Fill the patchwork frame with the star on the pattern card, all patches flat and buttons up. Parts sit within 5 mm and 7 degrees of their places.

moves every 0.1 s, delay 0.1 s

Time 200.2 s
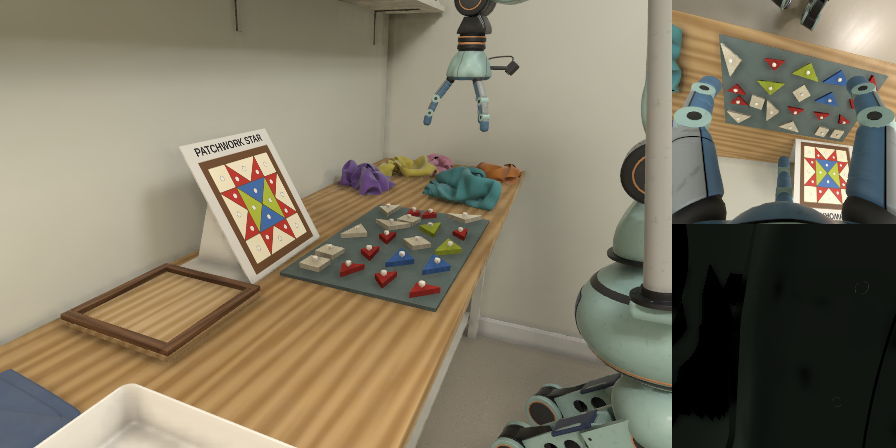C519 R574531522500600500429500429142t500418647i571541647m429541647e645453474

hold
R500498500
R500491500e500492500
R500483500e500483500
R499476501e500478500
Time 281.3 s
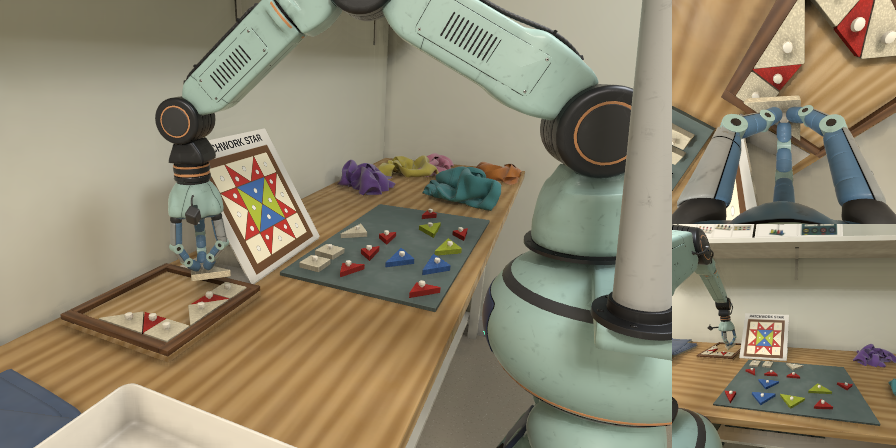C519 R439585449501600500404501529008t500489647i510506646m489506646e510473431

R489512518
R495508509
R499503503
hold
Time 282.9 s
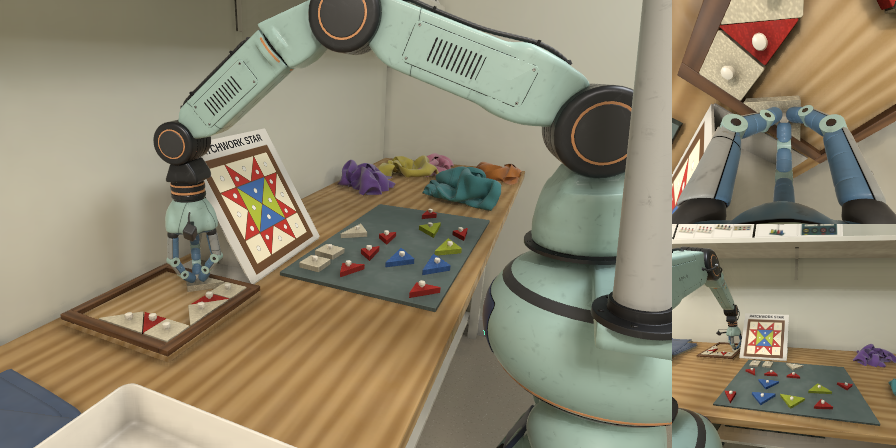C519 R435595456500600500404500526008t500489647i510506646m489506646e505485436

Rt500504498i495496497m506496497
Rm507496497
Rt499505498i494496497m507496496
Rt500504498i495497497m506497497
Rt500501499i498499499m502499499
Rt500499500i501501500m499501500
Rt500497500i503502500m497502500
Rt500495500i505502500m495503500
Rt500492500i506503500m494503500
Rt500492500i506503500m494503500
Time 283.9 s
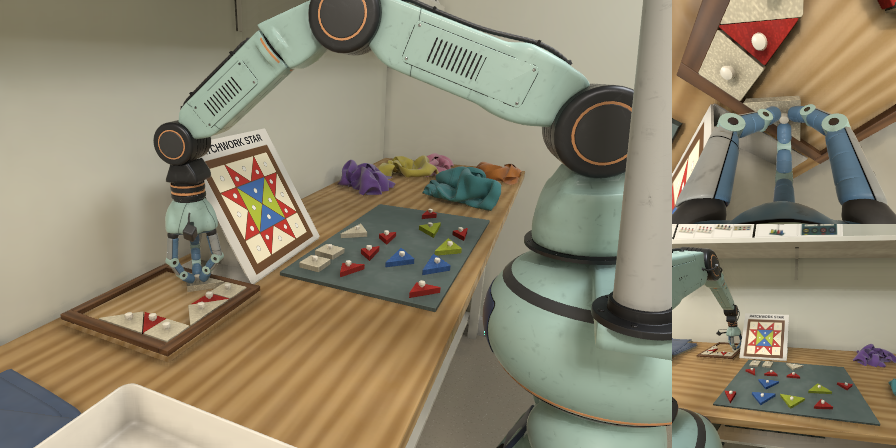C519 R435595456500600500404500527013t500487646i512507646m487508646e505485436

Rt500493501i505503501m495503501
R500499500i504503501m496502501
R500492500t500499500i499500500m501499500
R501484499t500506498i494496497m507496497
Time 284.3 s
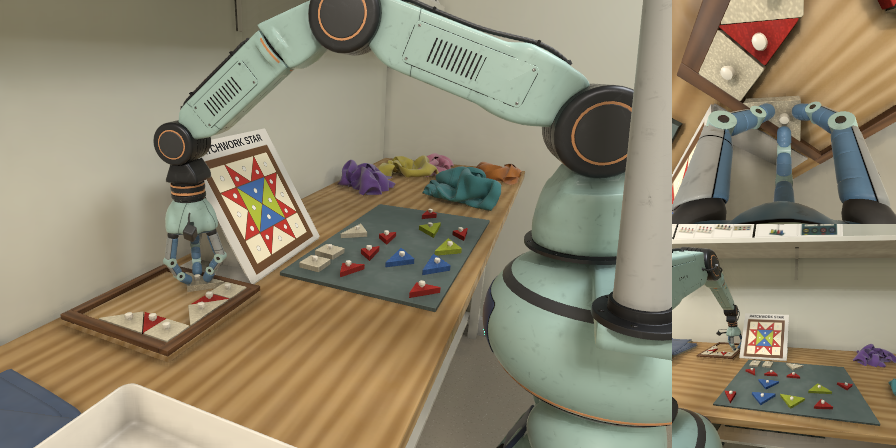C519 R435595456500600500404500527026t500479646i518510646m482511646e505485436

R505479496500498501500i492495497
R511480490499496500500t500501501i500500501m500500501
R521483481499493500500t500499500i500500501m500500501
R532487472500490500500t500498501i504503502m497502502
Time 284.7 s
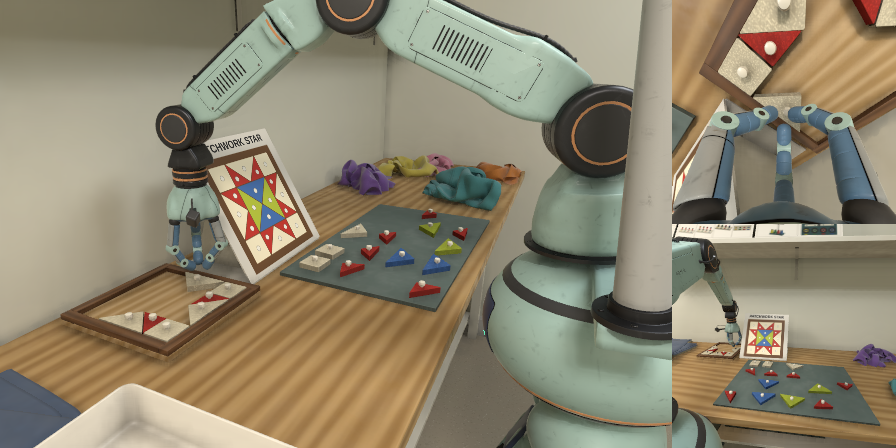C519 R437588454500600500403500524015t500483645i512507644m487508644e508478435

R545493470500487500500t500499501
R556497474500485499500
R560499494500484499500
R557500516500484499500
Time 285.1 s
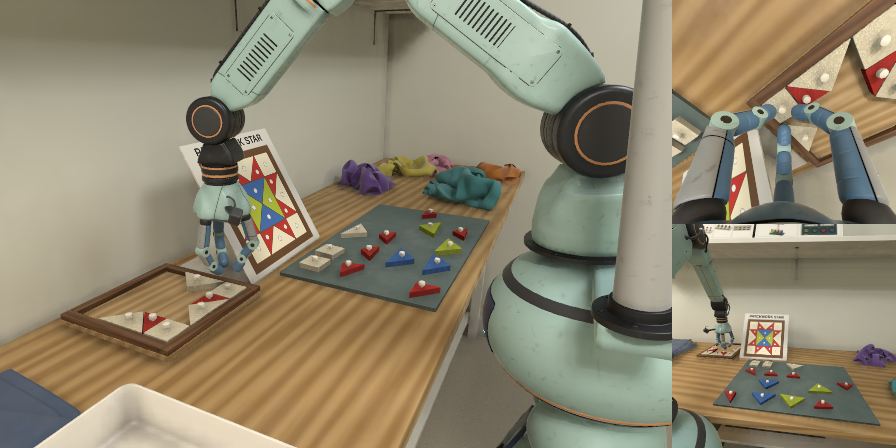C519 R455584442499600500400499505021t500481647i516510646m484509646e518462429

R552500535499484499500
R546500547499484499500
R540501553500485499500
R537501556501484499500
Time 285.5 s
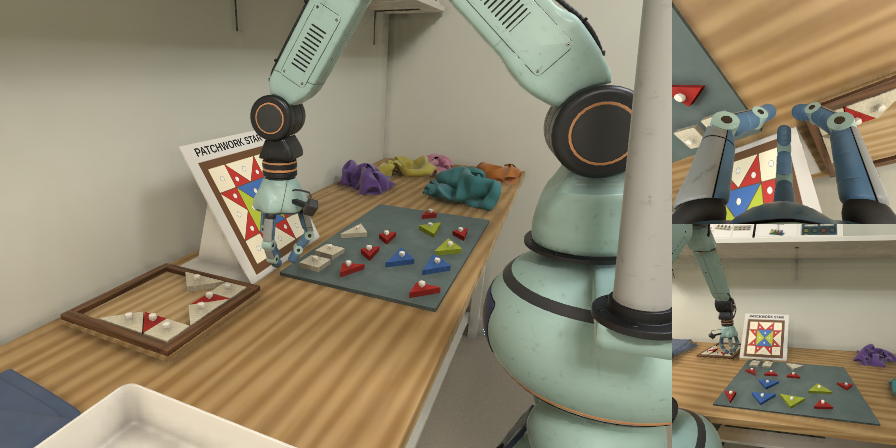C519 R478584454499600499402499482022t500481647i516510646m484509646e528453436

R535500555500484499500
R534500556500485499500
R535500557501485499500
R536500557501484499500
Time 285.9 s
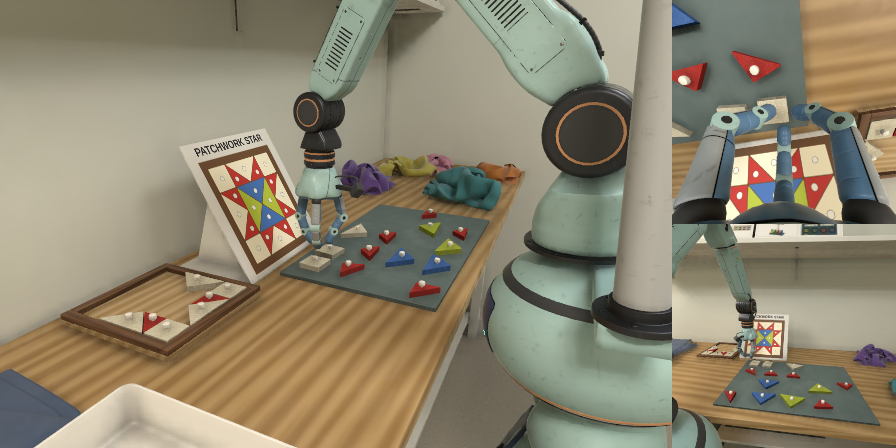C519 R495584477499600499409499459022t500481647i516510646m484509646e536451448

R536500555501484500500
R537501555501485500500
R537501554501489499500
R539500555501492499500
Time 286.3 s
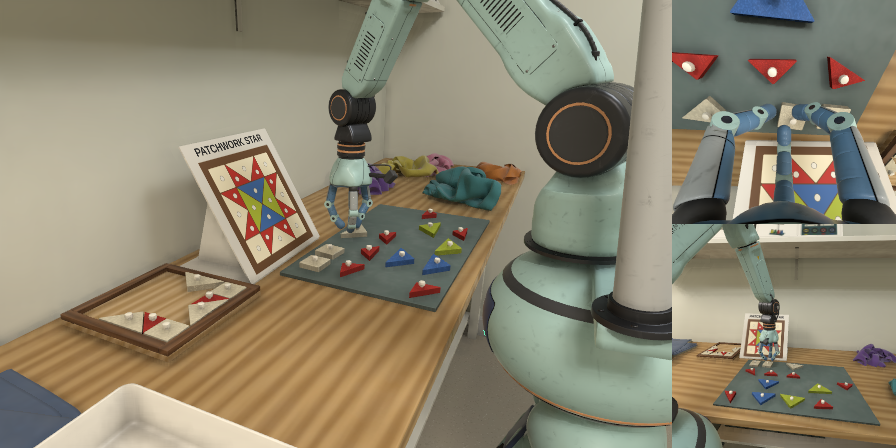C519 R511584501499600499421499439022t500481647i516510646m484509646e544453459

R540500555
R540501553
R541501553
R542500552
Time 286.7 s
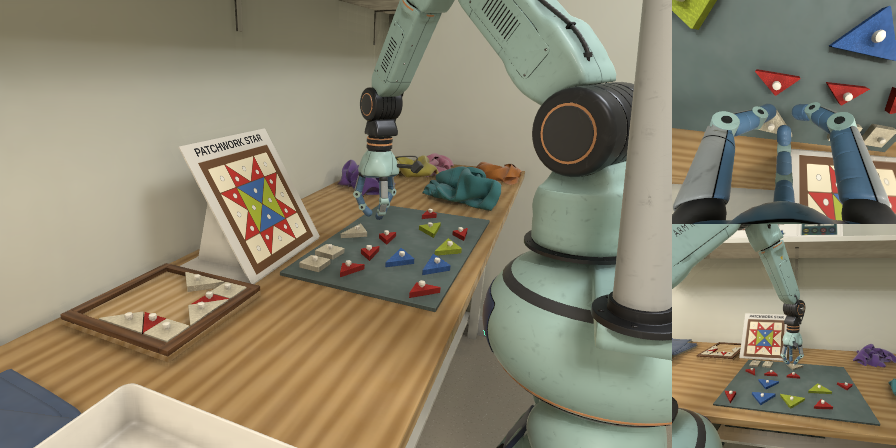C519 R529585524499600499425499433022t500481647i516510646m484509646e552457471

R543500551
R544501551
R545501549
R544501547
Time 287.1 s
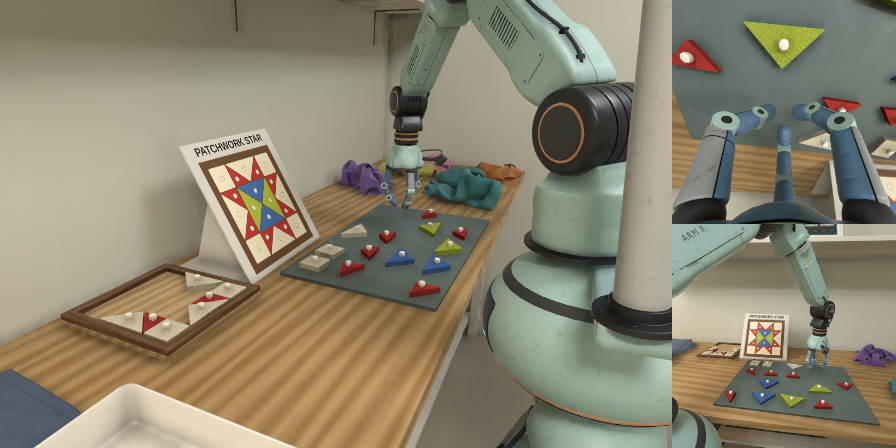C519 R548585545499600500425499433022t500481647i516510646m484509646e562463483

R540501543
R534503536
R524508525
R514512514
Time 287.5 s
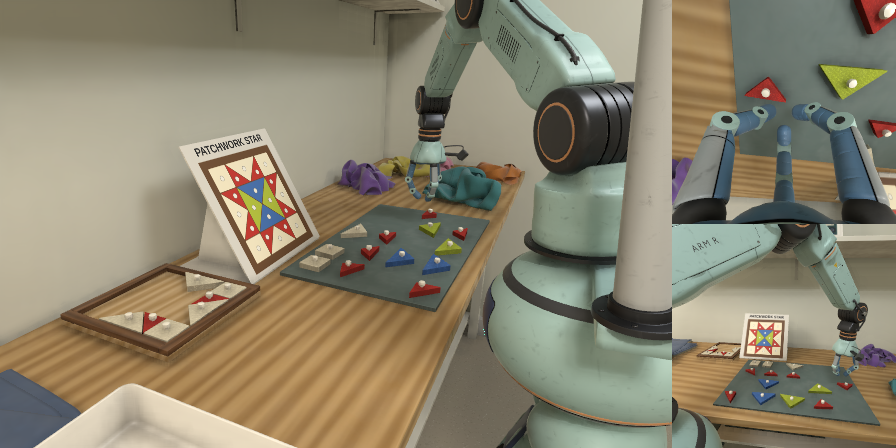C519 R566585563499600500425499433022t500481647i516510646m484509646e572473492

R507508506
R502502501500500500500
R499500500
hold
